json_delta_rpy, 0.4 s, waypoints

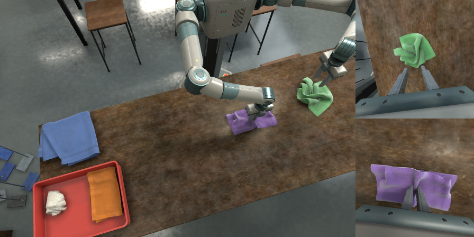R 629 -13 19, 0 0 -100, 4 100 0, 12. L 584 333 191, 0 9 -100, 100 0 0, 44. Base. Camera 1034 -522 1238, -40 8 -91, 27 96 -4

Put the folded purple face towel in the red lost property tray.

{"right": {"position": {"x": -0.3, "y": -0.2, "z": 33.8}, "rotation": {"roll": 0.0, "pitch": 0.3, "yaw": -0.1}, "grip": 0.05}, "left": {"position": {"x": 0.5, "y": 0.0, "z": -0.3}}}
